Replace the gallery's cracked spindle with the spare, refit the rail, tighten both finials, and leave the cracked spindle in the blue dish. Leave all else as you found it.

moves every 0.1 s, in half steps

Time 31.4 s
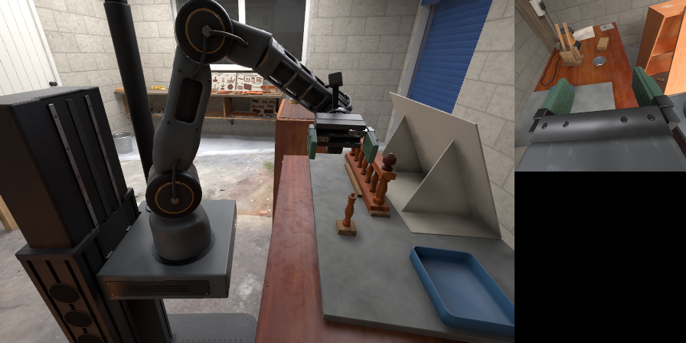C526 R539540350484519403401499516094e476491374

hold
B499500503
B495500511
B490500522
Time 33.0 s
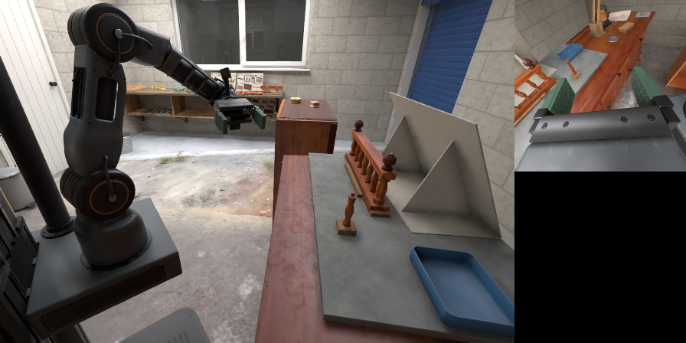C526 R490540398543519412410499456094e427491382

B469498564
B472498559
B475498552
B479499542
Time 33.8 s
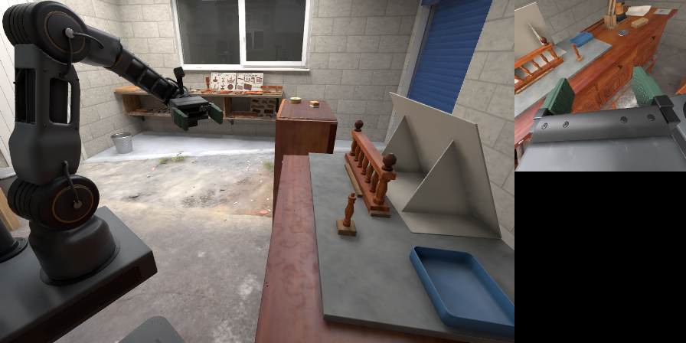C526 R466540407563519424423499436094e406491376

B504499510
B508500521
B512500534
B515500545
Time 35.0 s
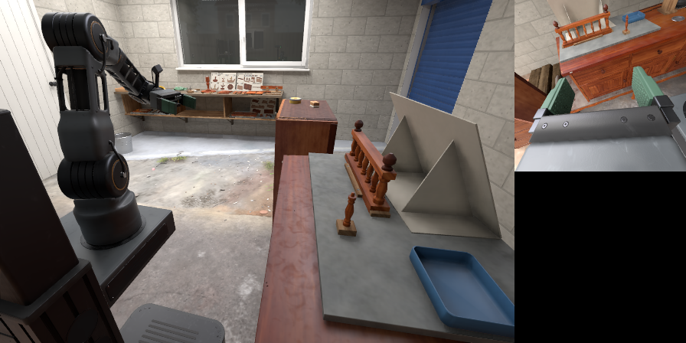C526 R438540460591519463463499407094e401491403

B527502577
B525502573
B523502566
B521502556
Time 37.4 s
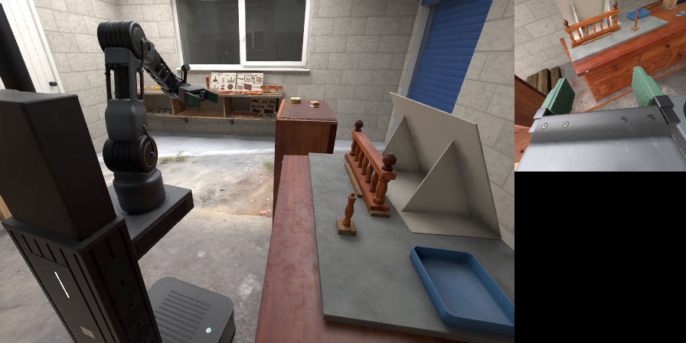C526 R457540487583519448448499415094e409491437

B521499419
B522498416
B522498413
B522498413
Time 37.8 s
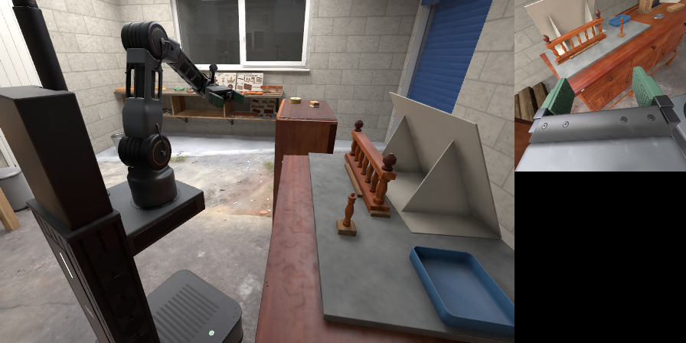C526 R481540479568519429428499430094e422491443

B523498413
B524498413
B524498412
B523498412
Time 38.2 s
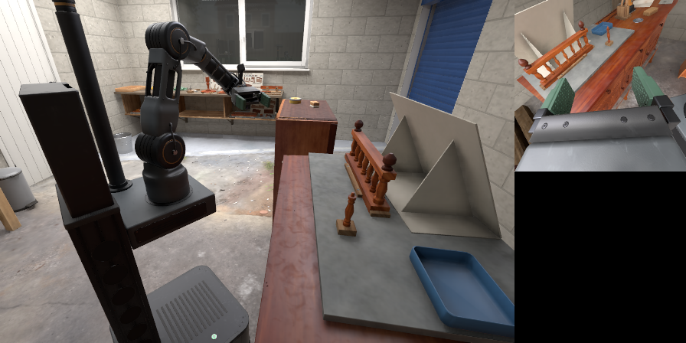C526 R504540466548519414413499451094e437491446

B522498413
B522498415
B523498417
B522498420
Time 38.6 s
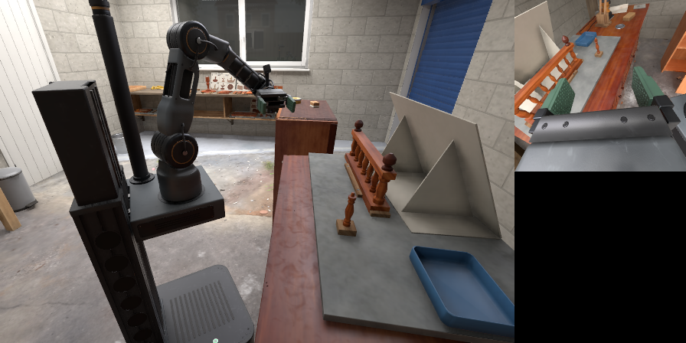C526 R521540447525519405403499475094e452491444

B521498422
B520498426
B519498430
B518498433
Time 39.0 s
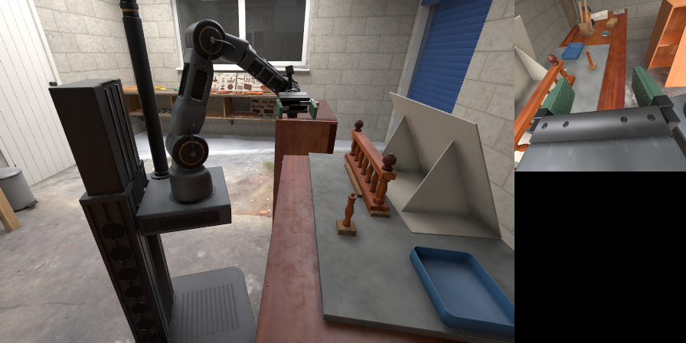C526 R533540427503519402400499497094e465491440

R500500500 B517498438
B516498443
B515498448
B513498453
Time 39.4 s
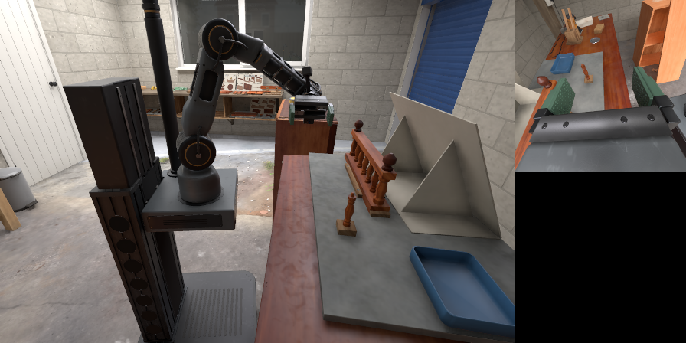C526 R538540410485519403401499515094e474491434

B512499458
R499500501 B511499463
B509499468
B507499473
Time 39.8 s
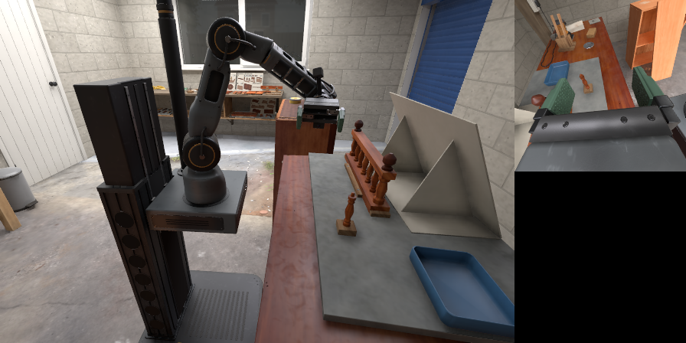C526 R541540399475519405403499525094e480491430

B506499478
B504499484
R501500501 B502499490
hold
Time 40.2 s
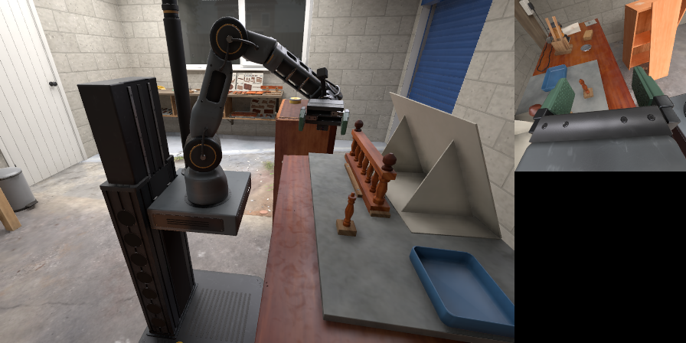C526 R541540395471519406404499529094e482491428

hold
hold
R505500497507504480500 B500500500
R512502495516508455500
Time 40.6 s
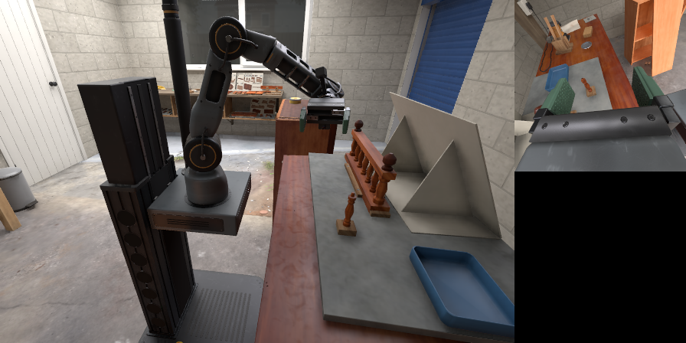C526 R542540394471526408405508532094e482491427

R521502492526510432500
R529502491532512416500
R531502493535516410500
R534500492536520412500
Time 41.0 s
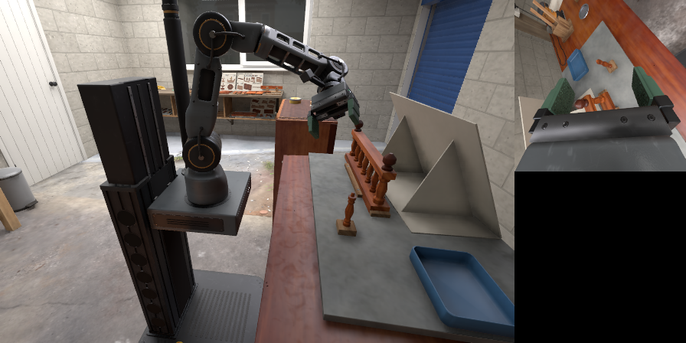C526 R548541393490560421430553549094e473489425

R534500492538528416500
R534500492542536420500
R535500491545544425500
R535500491547550432500
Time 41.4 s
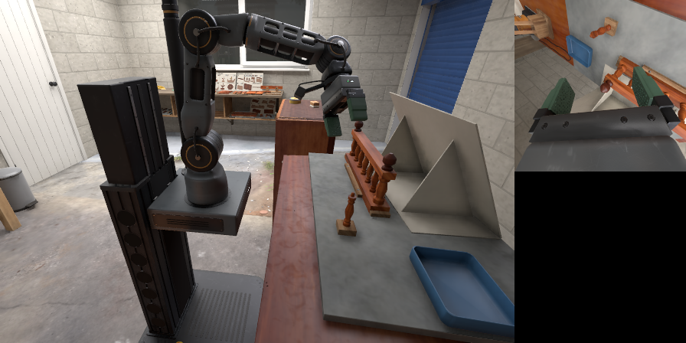C526 R556541391512582444487557581094e466488423

R536504492550556440500
R536504489551562449500
R536506489552570460500
R536508489552574469500
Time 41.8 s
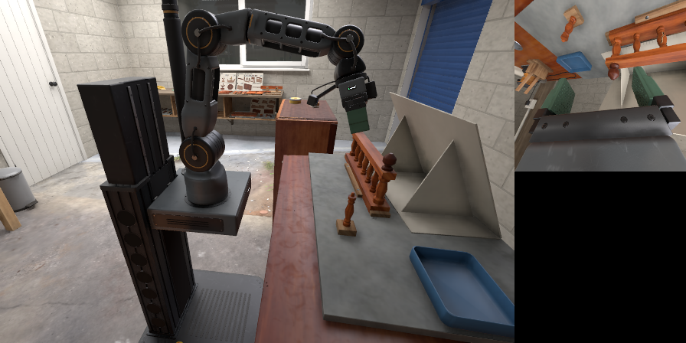C526 R564542389522593469547517586094e469488421

R535510488549578482500
R532512485545584492500
R530514487539586505500
R529516488533584514500
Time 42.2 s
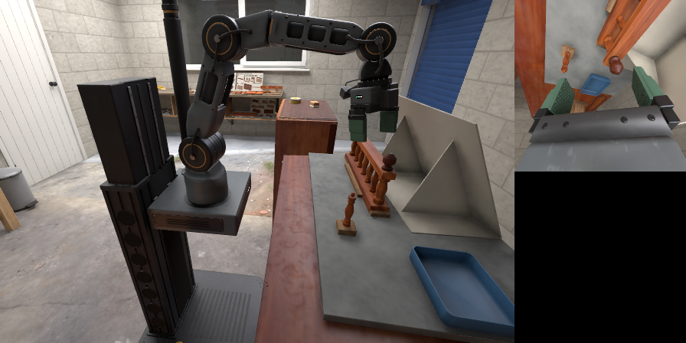C526 R571545386511599489591495541094e483492416

R525514490525570514500
R517510493519552512500
R508506497512532508500
R505504497506516505500
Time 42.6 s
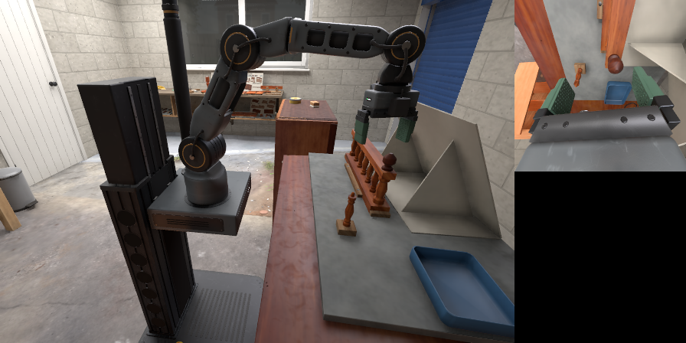C526 R574547385500600499600500506094e494497412

hold
hold
R500498500500500500500
hold
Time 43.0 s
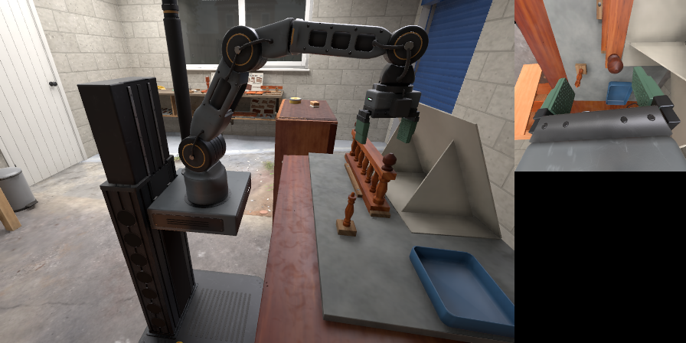C526 R575547385500600500600500505094e495497411

R500500500
hold
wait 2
R511518499501516499481
R523536499501534499460
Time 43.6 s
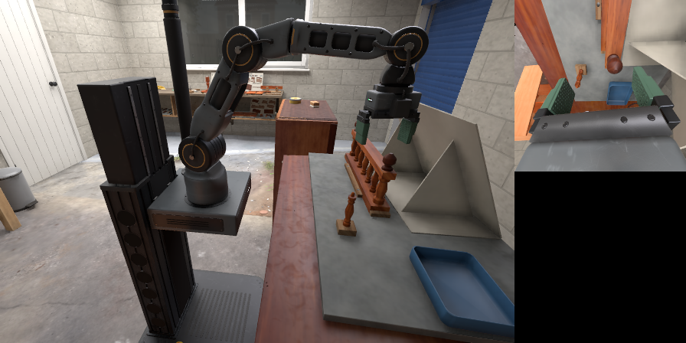C526 R576548385500600500600500500094e496498411

R530550497500546500460
R530554497500550500460
R521550497499538499460
R510538498499522499460
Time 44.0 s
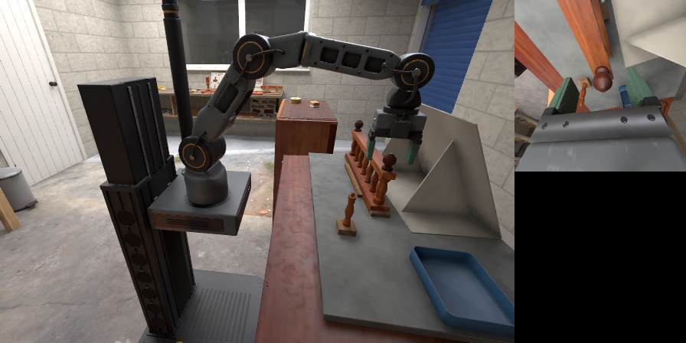C526 R581559384500600500595500467073e501501410

R500524500501510499467
R500514500501504499500
R501506499500502500500
R500500500500500500460
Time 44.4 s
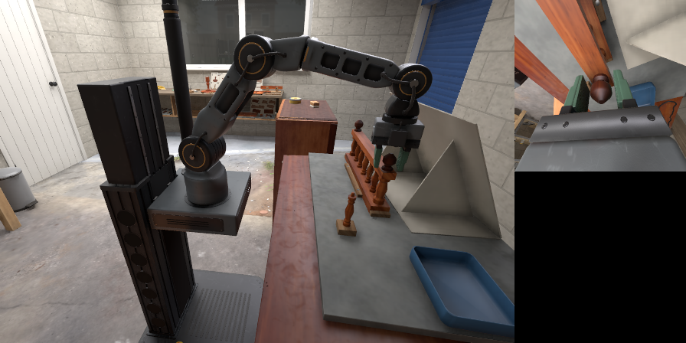C526 R582563384500600500593500462040e502502409

R500498500500500500460
hold
hold
hold
hold
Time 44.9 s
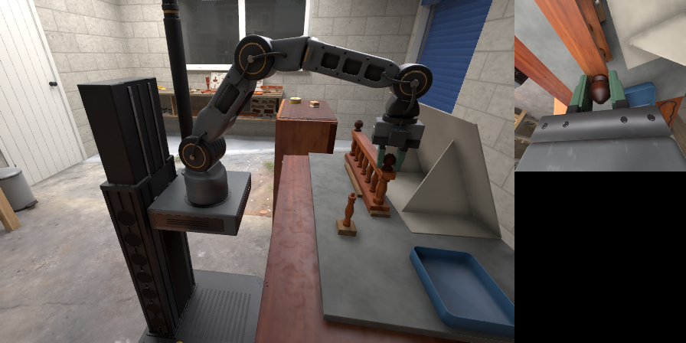C526 R582563384500600500593500462028e502502409

R499500501500452500500
R499500501499404501500
R500498500499388501500
R500498500499386501500
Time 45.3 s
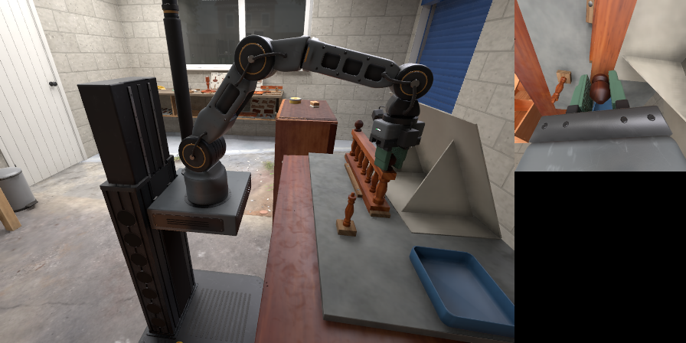C526 R582563384500600501595500530028e502502409

R500498500499386499500
R500498500499386499500
R500498500497388500500
R500498500497386500500
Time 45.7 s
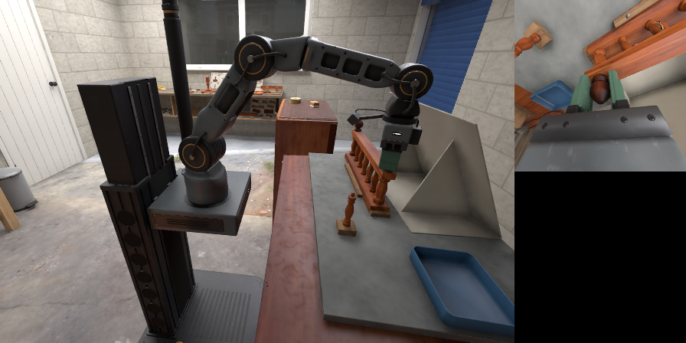C526 R582563384500600501538499592028e502502409

R500498500497386500500
R499498501497388500500
R500498503497386500500
R500498503497386500500
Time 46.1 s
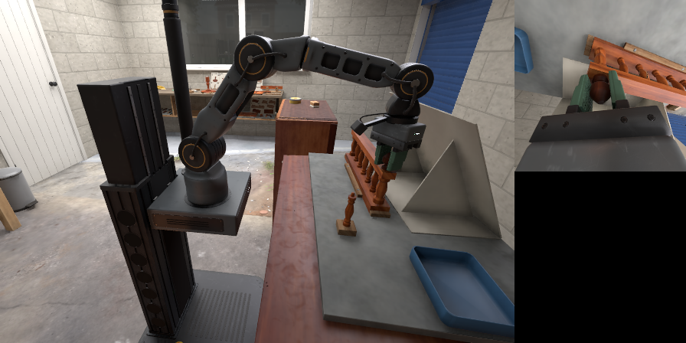C526 R582563384500600501454499589028e502502409

R501500501497386500500
R500500503497386500500
R500498503497386500500
R500498503499388499500
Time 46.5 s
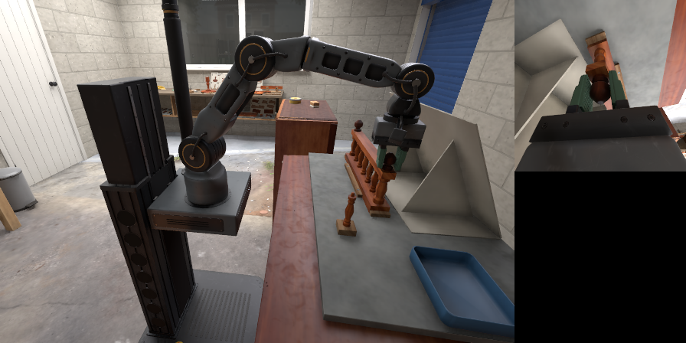C526 R582563384499600500402499522028e502502409

R500498503499386499500
R500498503499394499510
R500500503499434499508
R500500503500478500500
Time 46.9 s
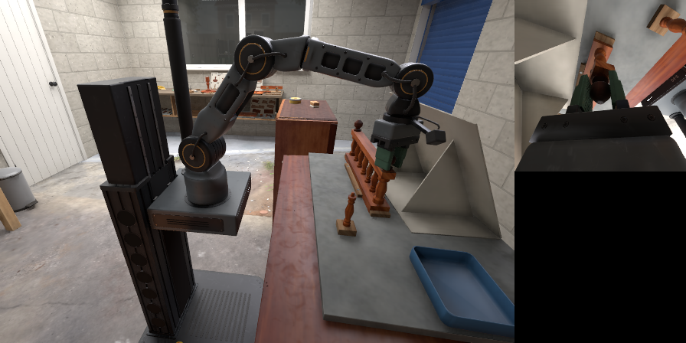C526 R582563384500600500408500461028e502502409

hold
hold
hold
R500500500500508500500
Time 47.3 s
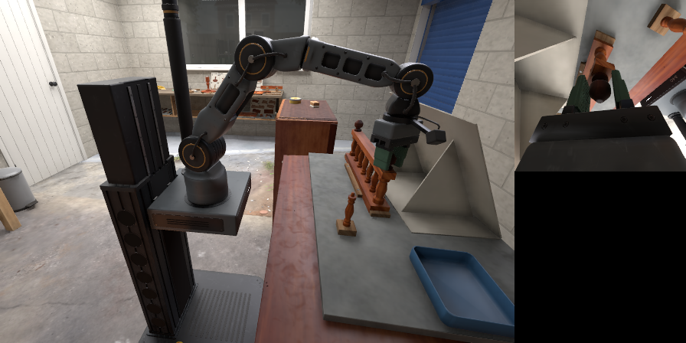C526 R582563384500600500408500462036e502502410

R500500500500548500500
R500500500500592500500
R499500499500610500500
R500500500501614499500
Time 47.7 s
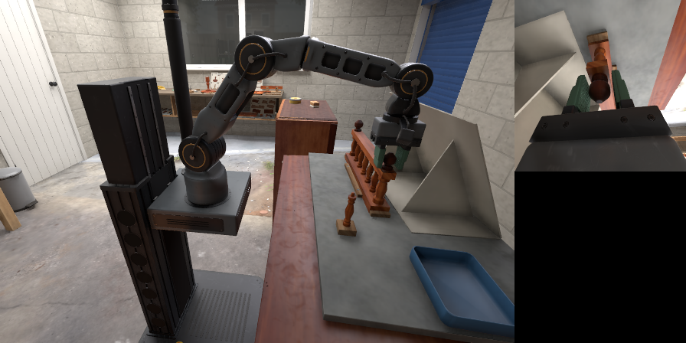C526 R582563384499600500404500529036e502502410

R500500500501614499500
R500500500501612501500
R500500500501614501500
R500500500501614499500
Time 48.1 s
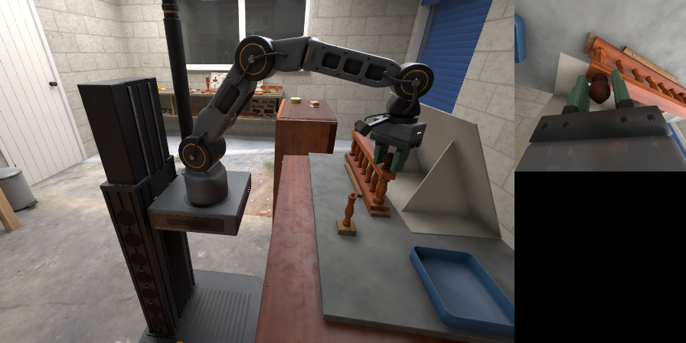C526 R582563384499600500461499592036e502502409

R500498500501612499500
R500498500500614500500
R501500499500614500500
R500500500501612499500
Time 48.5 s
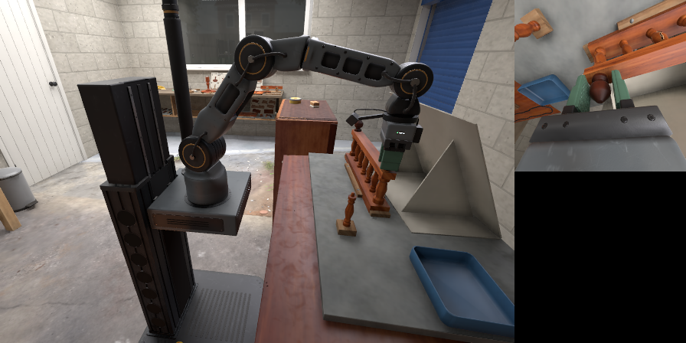C526 R582562384500600500545500589036e502502409

R500500500501614499500
R500500500503614500500
R500500500503612500500
R500500500500614500500
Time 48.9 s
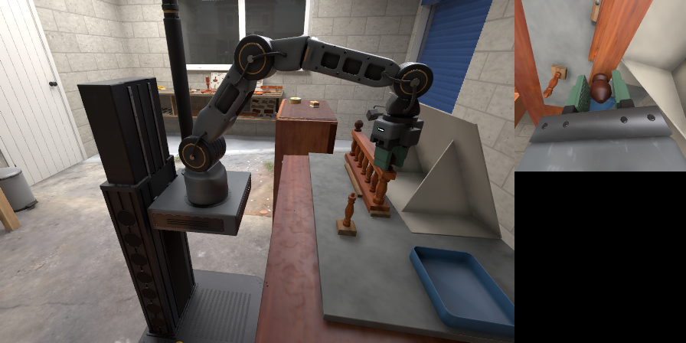C526 R582562384500600500597500523036e502502409

R500500500500614500500
R500500500501604499464
R499500499501564499500
R500500500500522500500
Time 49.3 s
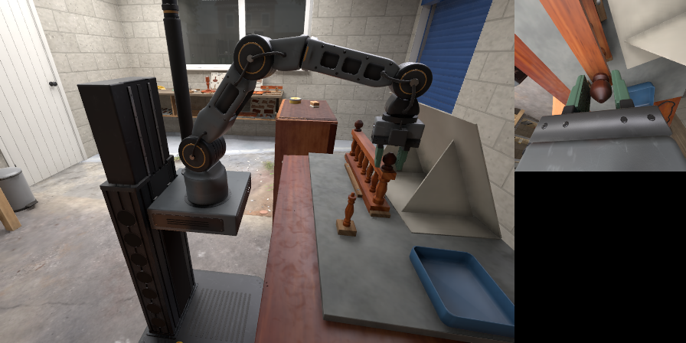C526 R581562384501600500593499463036e502502410

hold
R500500500500500500500
hold
R500500500500492500500
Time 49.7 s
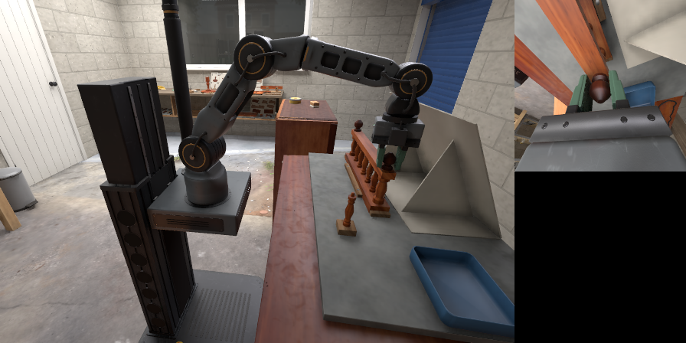C526 R582562384500600500593500463029e502502410

R500500500500452500500
R500500500500408500500
R500500500500390500500
R500500500499388501500
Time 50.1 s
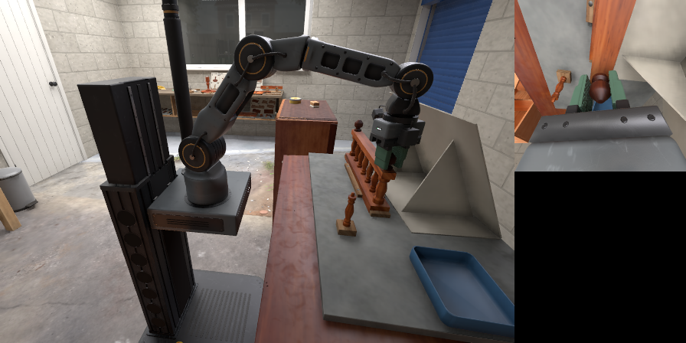C526 R582562384500600501595500530029e502502409

R500500500497388500500
R500500500499386499500
R500500500499386501500
R500500500499386501500
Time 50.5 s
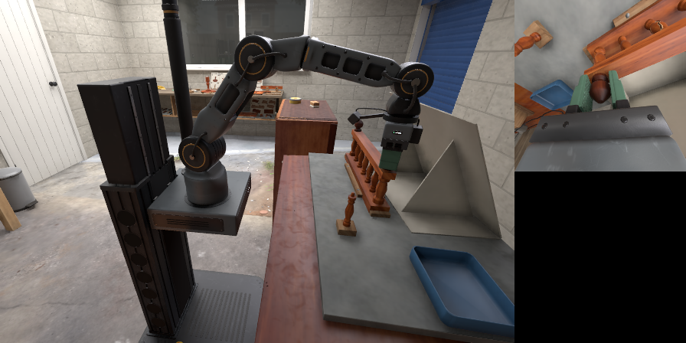C526 R582562384500600501538499592029e502502409

R499500501497386500500
R500500500497386500500
R500500500497388500500
R500500500497386500500
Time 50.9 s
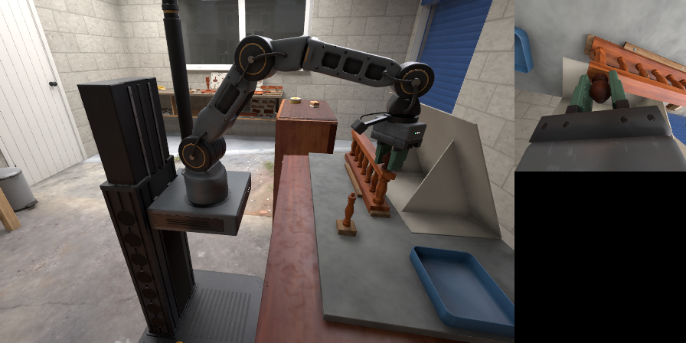C526 R582562384500600501454499589029e502502409

R500500500497386500500
R500500500497386500500
R500500500497388500500
R500500500499388499500
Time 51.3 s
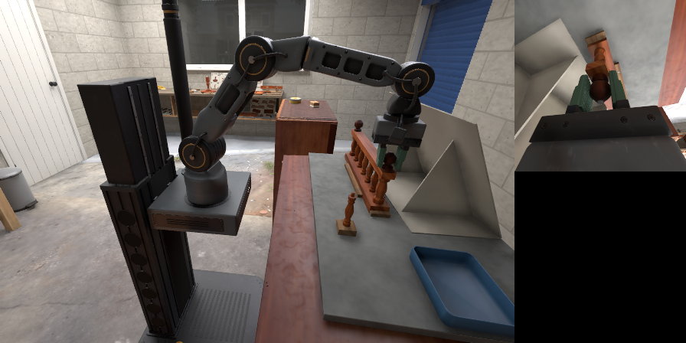C526 R582562384499600500402499522029e502502409

R500500500499386499500
R500500500499394499510
R500500500499434499507
hold
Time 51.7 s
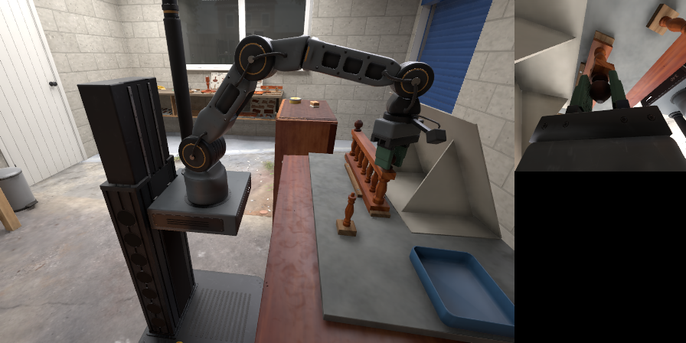C526 R582562384499600500408499461031e502502409

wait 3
R500500500500500500500
hold
hold
R500500500500548500500
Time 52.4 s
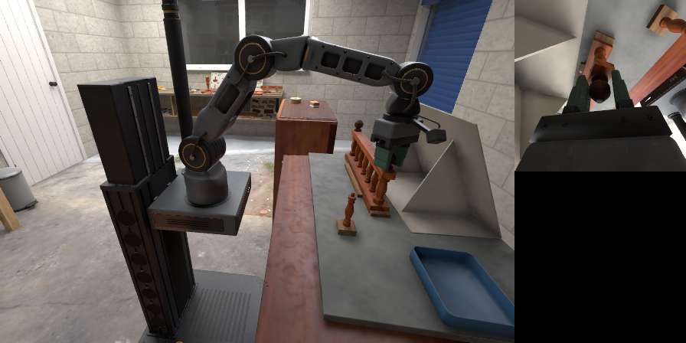C526 R582562384500600500406500466036e502502410

R500500500501598499500
R500498500501612499500
R500498500501612501500
R500500500501614501500
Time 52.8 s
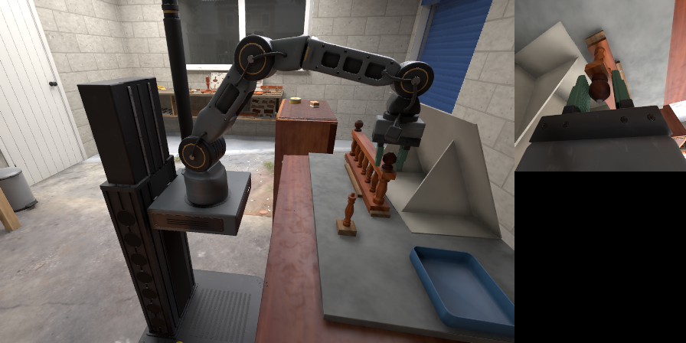C526 R582562384499600500413499549036e502502409

R500502500501614499500
R500500500501612499500
R500500500500612500500
R500500500500614500500
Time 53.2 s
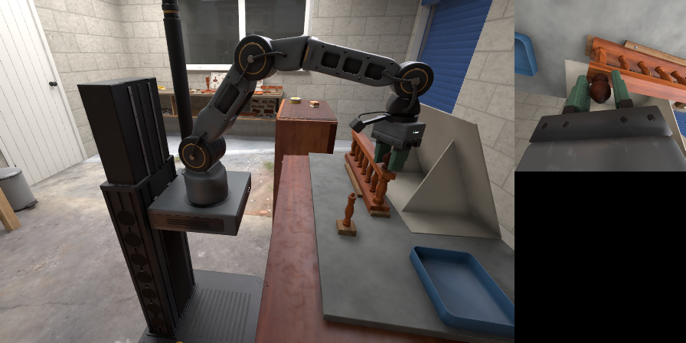C526 R582562384500600500481500598036e502502409

R500500500501614499500
R500498500503614500500
R500500500503614500500
R500500500501614499500
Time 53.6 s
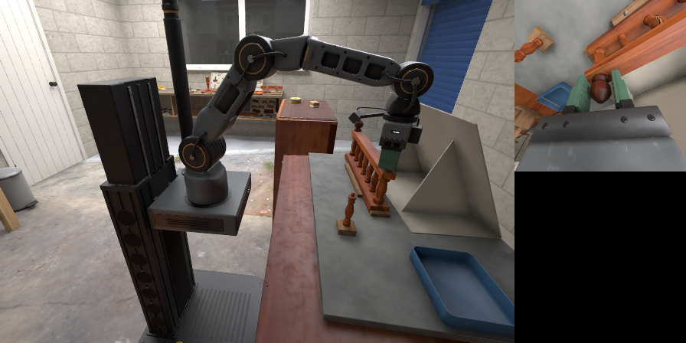C526 R582562384500600501563499577036e502502409

R500500500500612500500
R500500500500612500500
R501500501501614499500
R500500500501614499500
